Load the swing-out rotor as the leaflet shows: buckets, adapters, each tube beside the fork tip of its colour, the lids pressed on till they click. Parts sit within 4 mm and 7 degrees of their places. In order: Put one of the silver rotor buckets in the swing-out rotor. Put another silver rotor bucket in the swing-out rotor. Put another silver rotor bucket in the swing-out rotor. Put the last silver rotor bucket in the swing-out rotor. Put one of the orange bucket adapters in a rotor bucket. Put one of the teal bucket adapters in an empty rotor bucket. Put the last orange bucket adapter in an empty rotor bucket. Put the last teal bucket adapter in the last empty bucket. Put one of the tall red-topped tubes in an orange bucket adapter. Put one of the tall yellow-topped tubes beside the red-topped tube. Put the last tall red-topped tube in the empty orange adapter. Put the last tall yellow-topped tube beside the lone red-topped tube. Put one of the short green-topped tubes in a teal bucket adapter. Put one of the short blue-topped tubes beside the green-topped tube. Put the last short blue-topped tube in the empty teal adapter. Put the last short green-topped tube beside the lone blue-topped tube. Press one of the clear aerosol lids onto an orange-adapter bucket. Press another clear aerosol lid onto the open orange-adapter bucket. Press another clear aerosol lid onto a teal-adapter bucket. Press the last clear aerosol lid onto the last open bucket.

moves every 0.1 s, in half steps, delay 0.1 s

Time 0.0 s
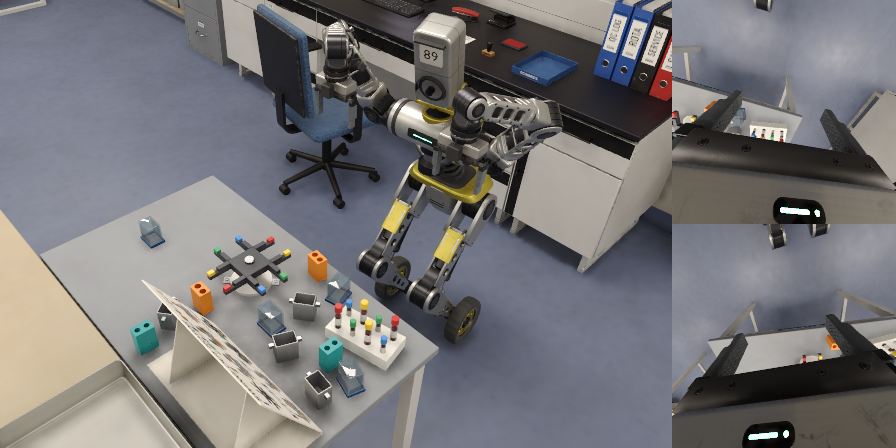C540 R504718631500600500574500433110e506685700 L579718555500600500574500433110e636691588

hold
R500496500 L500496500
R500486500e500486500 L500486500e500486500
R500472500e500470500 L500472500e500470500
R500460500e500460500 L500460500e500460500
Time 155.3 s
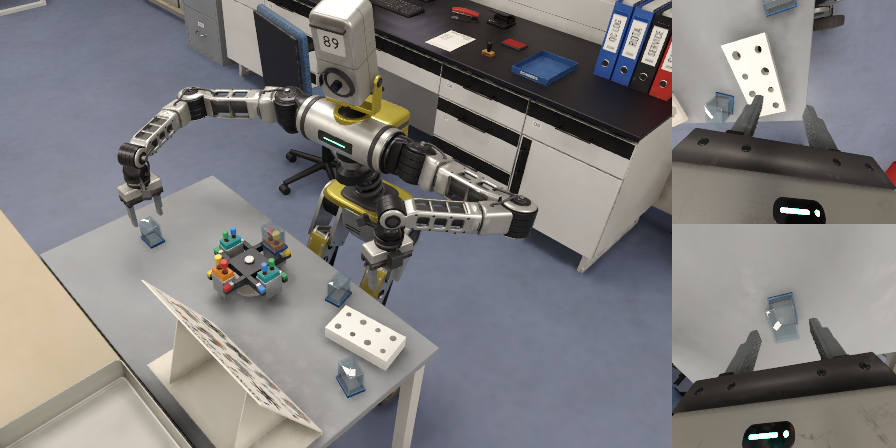C540 R369778589500600500427500432068e398720655 L538758503499600500589501545056e608712517

L542504466500504498500
L522502482
hold
hold
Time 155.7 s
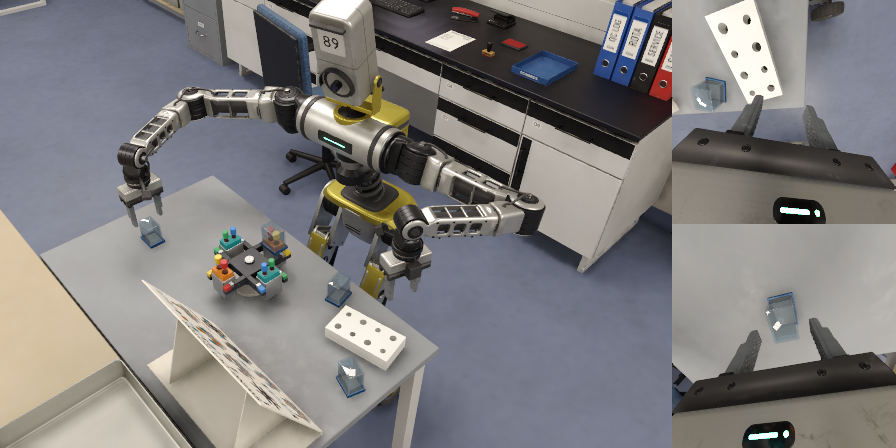C540 R369778589500600500427500432068e398720655 L544758499500600500590500544056e611714521

hold
R500522500
R500542500
R500546500
R500534500
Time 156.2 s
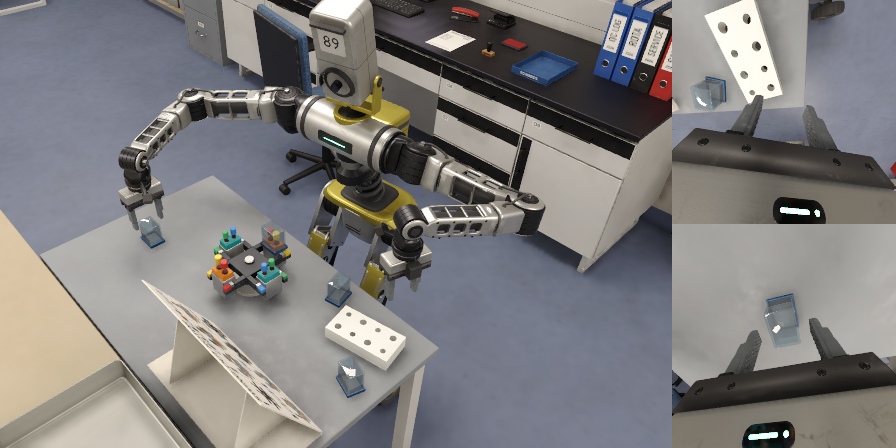C540 R369782589500600500427500432068e398721655 L543758499500600500590500544056e611714521

R500520502
R500506500
hold
R500498500500500500460
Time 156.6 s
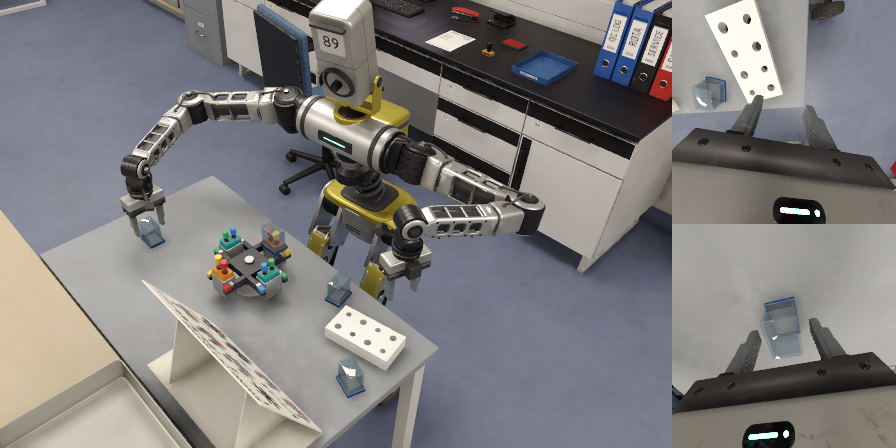C540 R369787589500600500427500432068e398723654 L543758499500600500590500544056e611714520

R500500500500500500460
R500500500500500500460
hold
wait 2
R500500500500500500478
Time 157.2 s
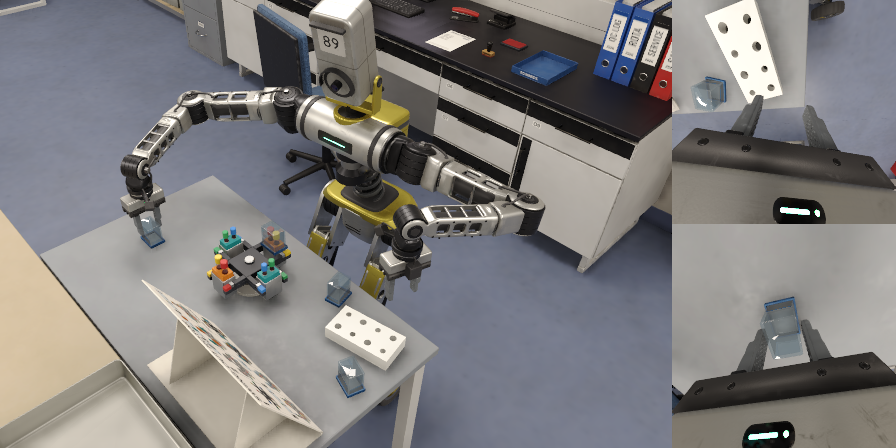C540 R369787589500600500427500432041e398723654 L543758499500600500590500544056e611714520

hold
R500496500
R500472500
R504444496
R516422486e496468496
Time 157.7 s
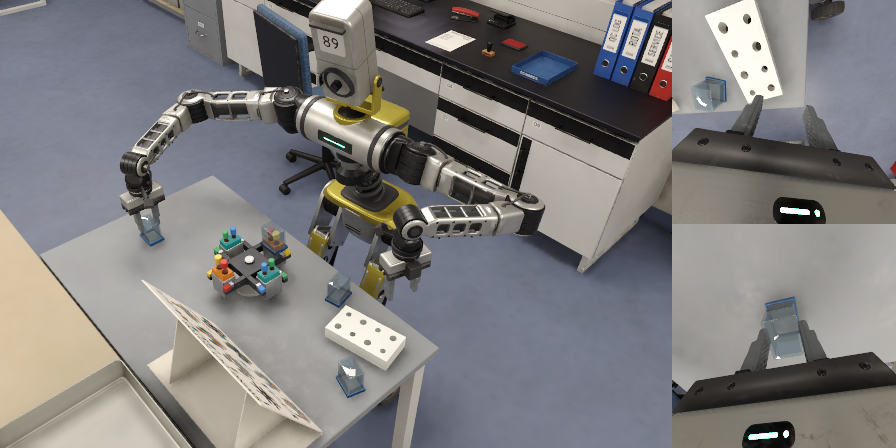C540 R369781589500600500427500432040e398721655 L543758499500600500590500544056e611714520

R530416472e496468488
R548428456
R562446444
R570460436500500500500
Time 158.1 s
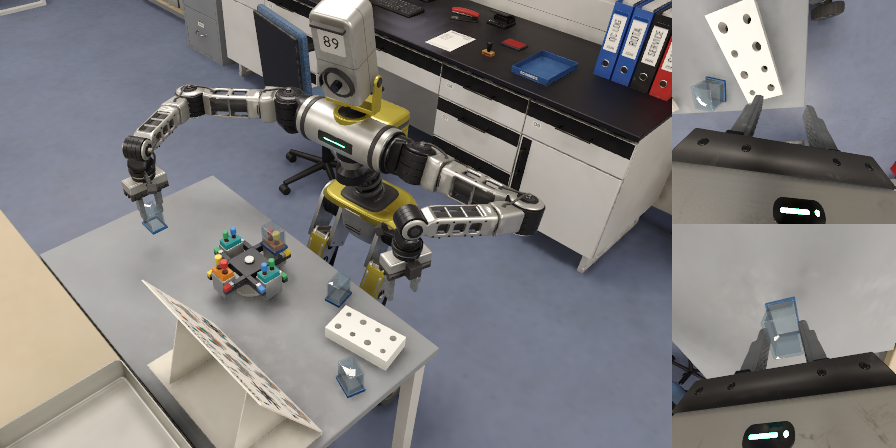C540 R379766580500600500427500432040e397716650 L543758499500600500590500544056e611714520

R572468432
R574472432
R574472430
R574472432
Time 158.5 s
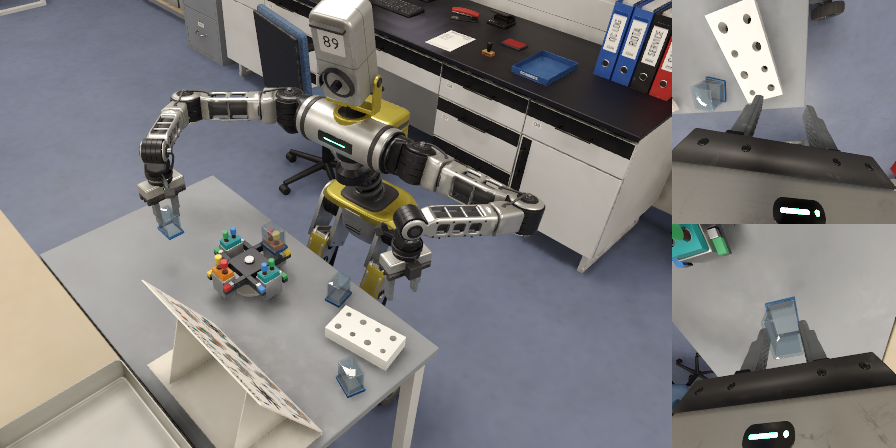C540 R395759565500600500427500432040e397714637 L543758499500600500590500544056e611714520

R574472432
R574472432
R574474432
R572472432e524480424
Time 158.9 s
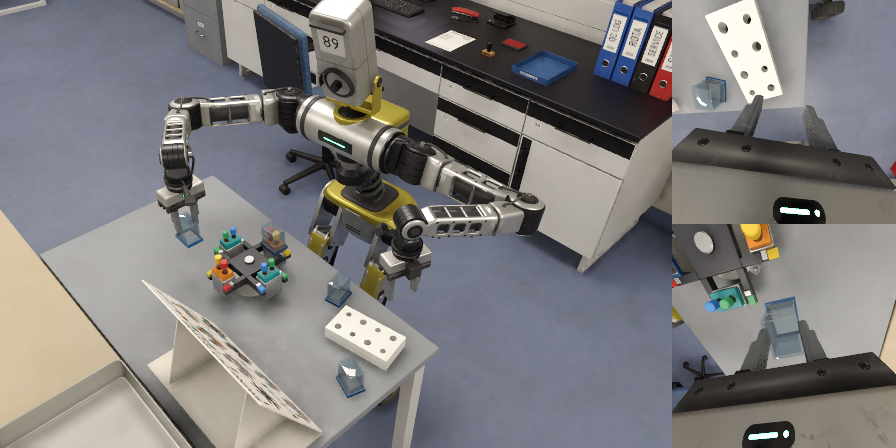C540 R409754553500600500427500432040e399712625 L543758499500600500590500544056e611714520

R572472432e530474424
R572476434 L500500500
R566482440
R552492452
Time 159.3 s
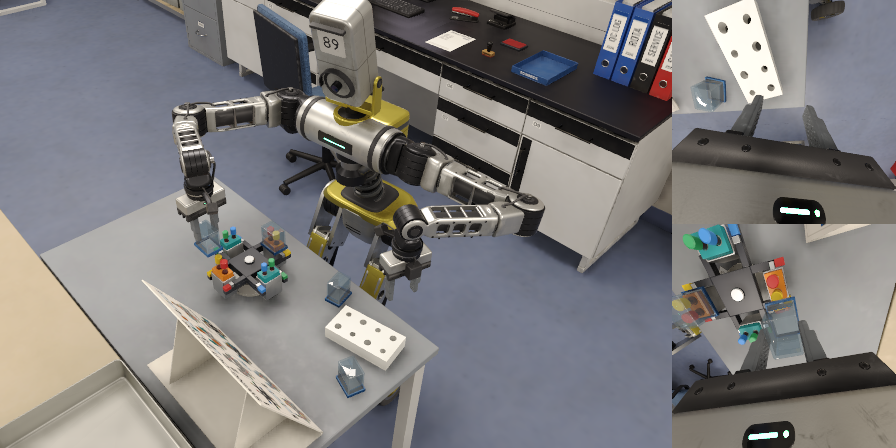C540 R425749538500600500427500432040e405708608 L543758499500600500590500544056e611714520

R536504468
R518506484
hold
hold
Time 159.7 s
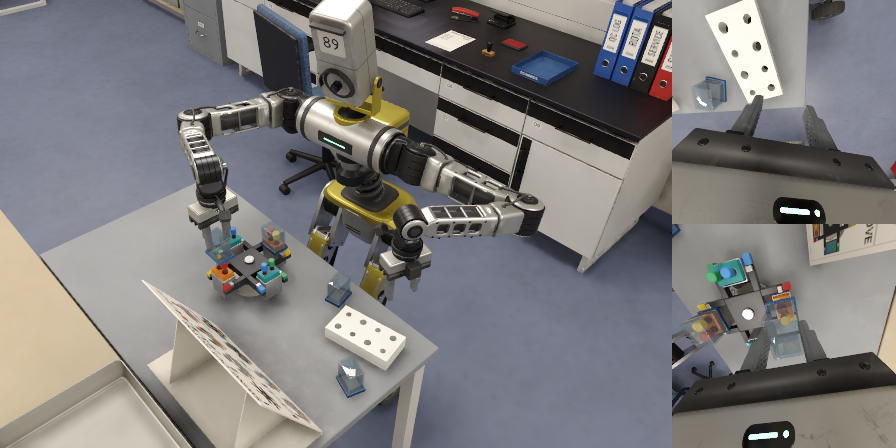C540 R431749532500600500427500432040e410707600 L543758499500600500590500544056e611714520

hold
R500508502500498500500
R500520502
R500544500
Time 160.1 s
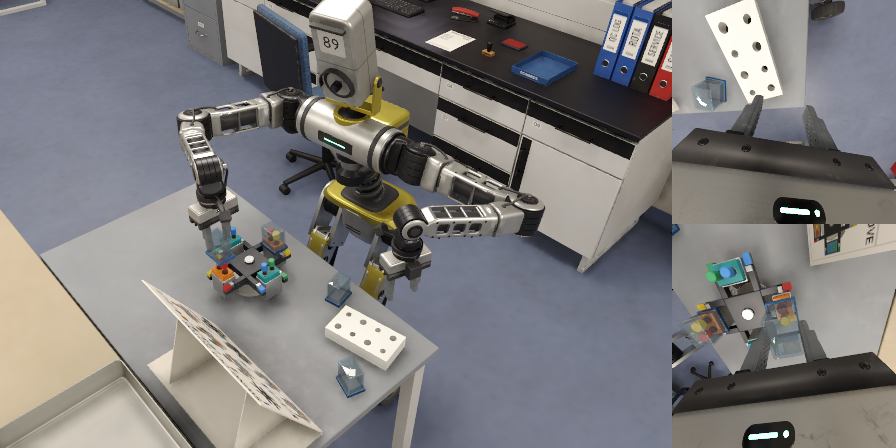C540 R431751533500600500427500431040e410708600 L543758499500600500590500544056e611714520

R500564500
R500568500
R500558500
R500540500
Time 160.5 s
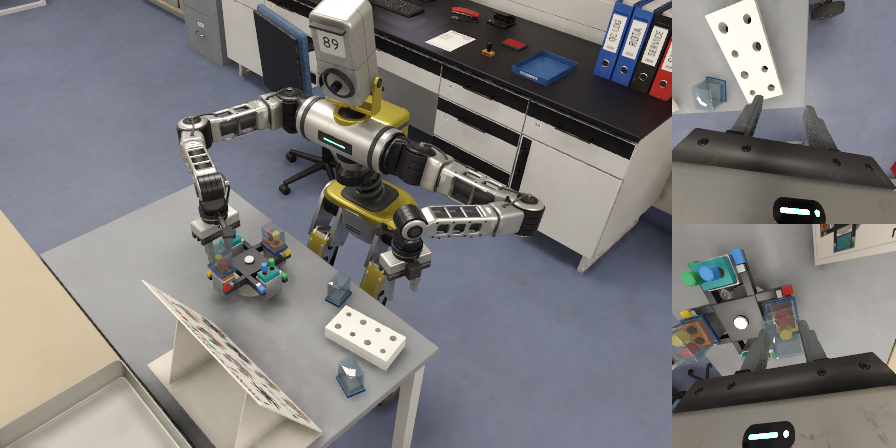C540 R431764532500600500427500431040e409715601 L543758499500600500590500544056e611714520

R500524500
hold
R500504500
hold
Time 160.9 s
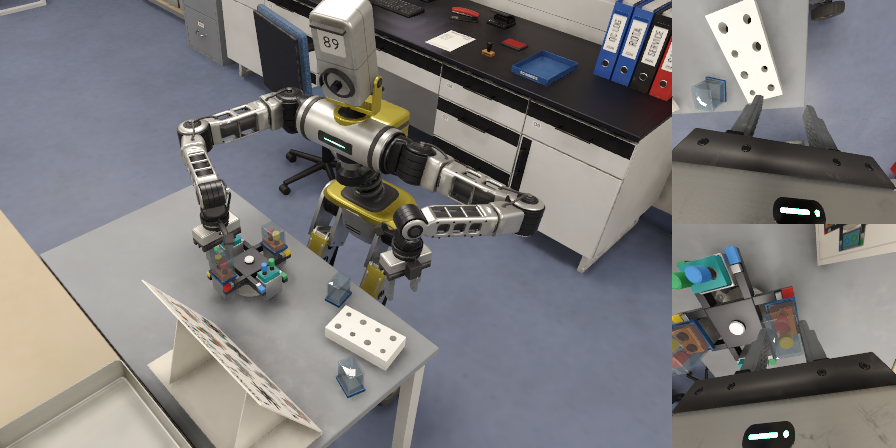C540 R431767532500600500427500431040e409716601 L543758499500600500590500544056e611714520

hold
R500514500
R500522500
R500530500
R500536500
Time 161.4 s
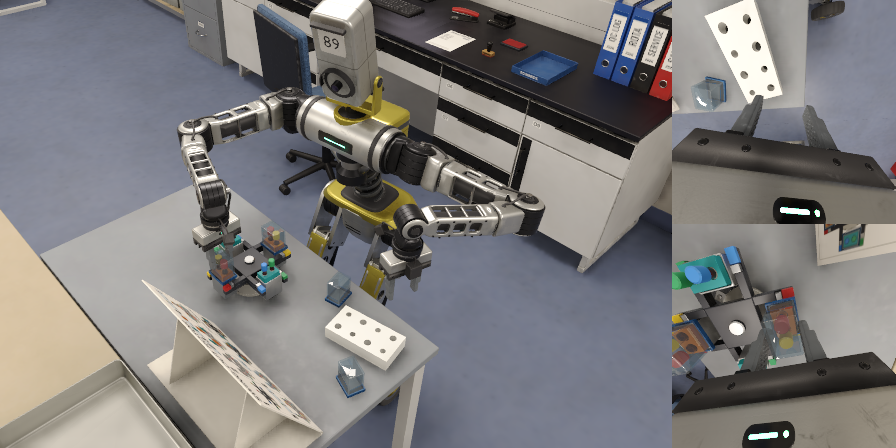C540 R431767532500600500427500431040e409716601 L544758499500600500590500544056e611714520

hold
R500532500
R500520500
R500506500
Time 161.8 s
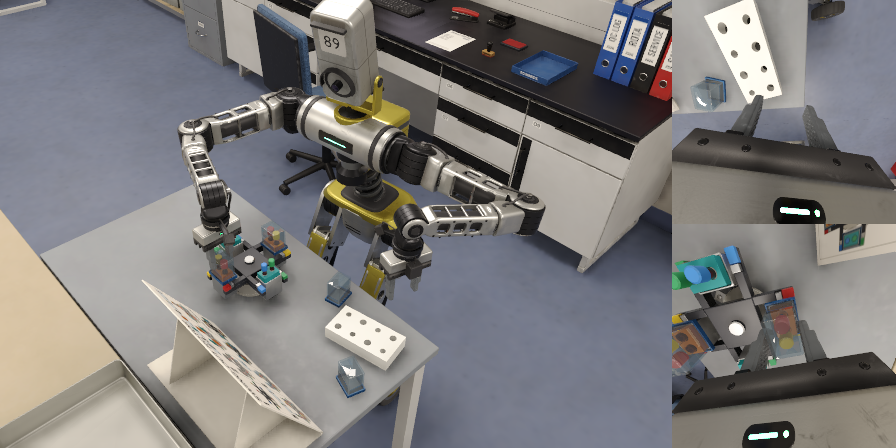C540 R431767533500600500427499431040e409716601 L544758499500600500590500544056e611714520

R500494500
R500488500
R500486500
hold
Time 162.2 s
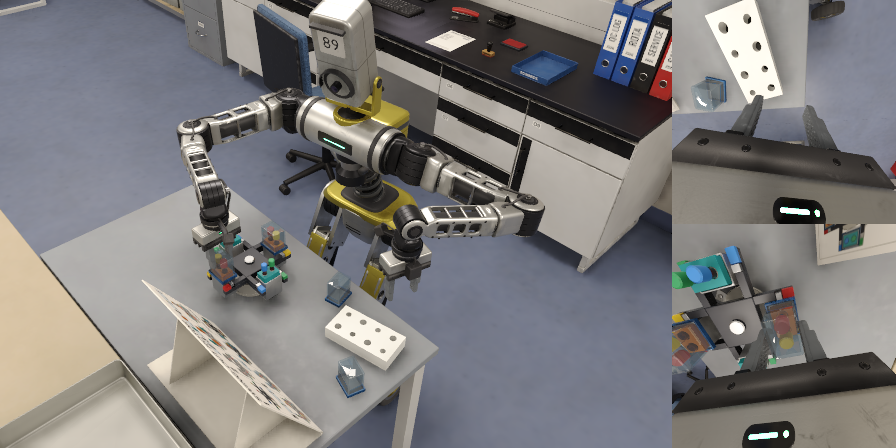C540 R431766533500600500427500431040e409716601 L543758499500600500590500544056e611715520

hold
hold
R500504498 L486510484500500500512
R500508498 L470520464
R500510500 L456530446
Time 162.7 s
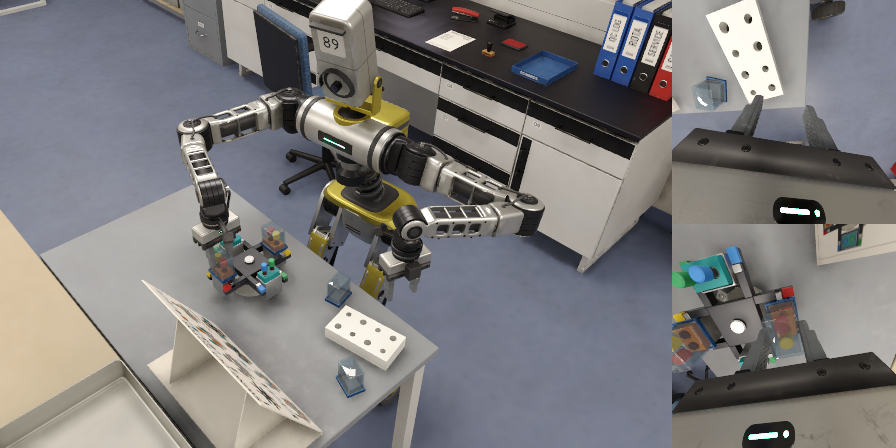C540 R431766532500600500427500431040e409716601 L541759496500600500590500544068e608713517

R500506500500500500516 L448536438e448480456
L444538434e438478454
R500498500 L442536432e436484456
R500474500 L442536432e434492460
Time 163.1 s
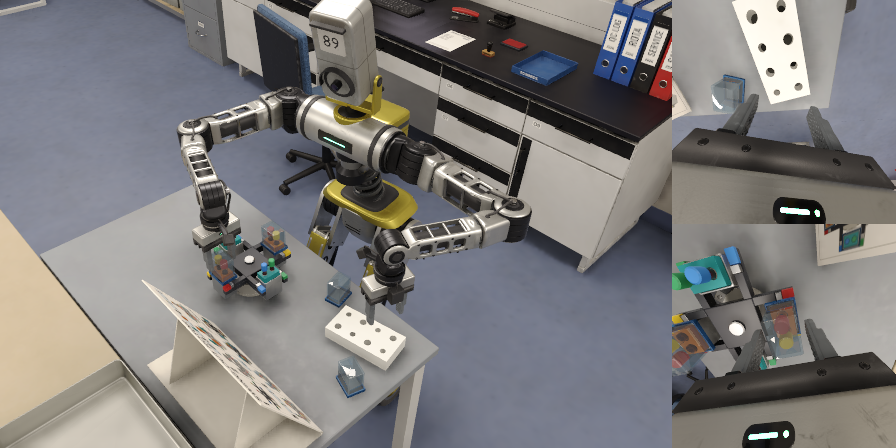C540 R431767532500600500427500431056e409716601 L530767483501600500590499544068e595709507

R498446504 L444536434e432494464
R494434520 L446536436e430498468
R486436542 L450534440e434502474
R476462570 L460526454
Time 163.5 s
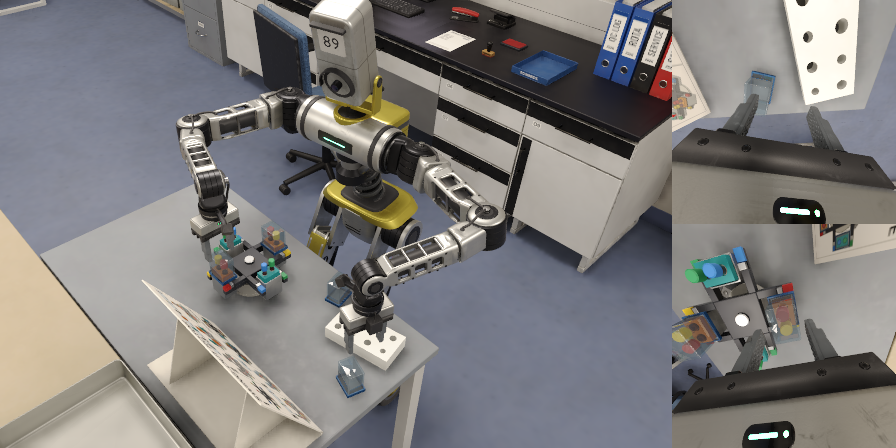C540 R431758534500600500427500431056e408712602 L520774470500600500590499544068e584709501

R470492592 L472516468
R466506602 L484508484
R466508602 L496502494
R468508602
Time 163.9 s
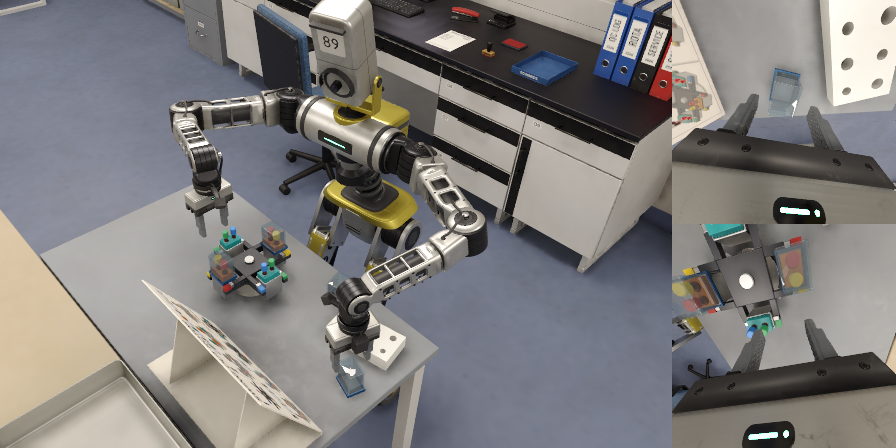C540 R425753552500600499427500431056e400711619 L513778463500600500590500544068e575710498

R468508602
R466508602
R466508602
R466510602
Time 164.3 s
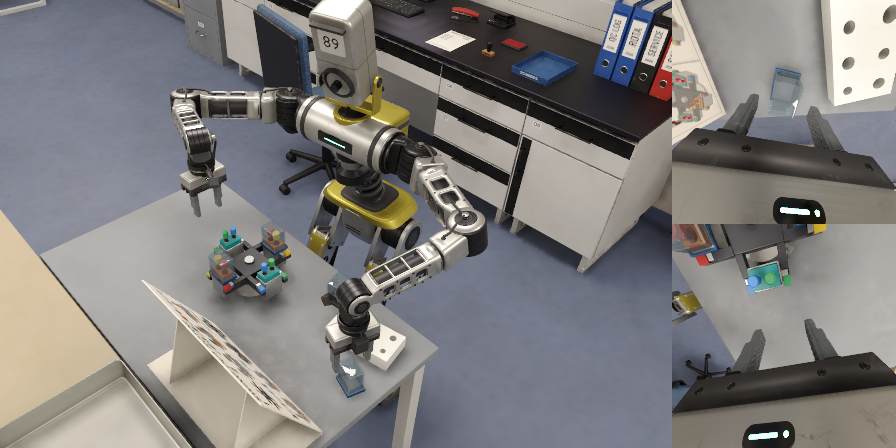C540 R416755577500600499427500431056e397713648 L513778463500600500590500544068e575710498

R466508602
R466508602
R468508600
R468508598
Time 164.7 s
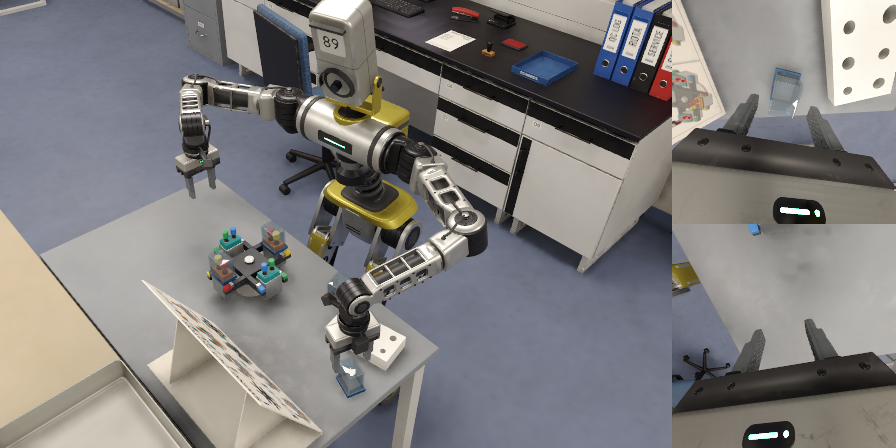C540 R410756596500600499427500431056e401714667 L514778463500600500590500544068e575710498

R470506592
R476504572
R484504550
R490502526
